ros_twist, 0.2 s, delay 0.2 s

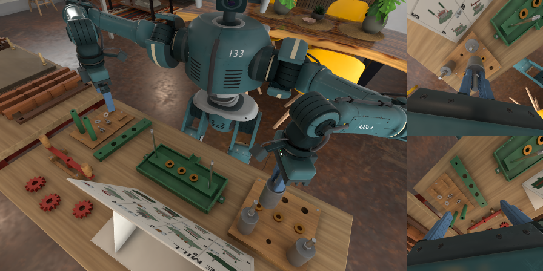R 309 -308 1028, 0 0 -100, 54 84 0, 110. L 403 272 1033, 1 0 -100, -91 -42 0, 16. Base. Camera 740 201 1475, -66 -24 -72, -38 92 5

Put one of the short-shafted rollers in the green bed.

right_twist: {linear: {x: 0.000, y: 0.000, z: 0.000}, angular: {x: 0.00, y: 0.00, z: 0.00}}
right_gripper: {position: 0.110}
left_twist: {linear: {x: -0.077, y: -0.110, z: 0.006}, angular: {x: 0.00, y: 0.00, z: -0.02}}
left_gripper: {position: 0.000}
cmd_vel: {linear: {x: 0.000, y: 0.000}, angular: {z: 0.00}}
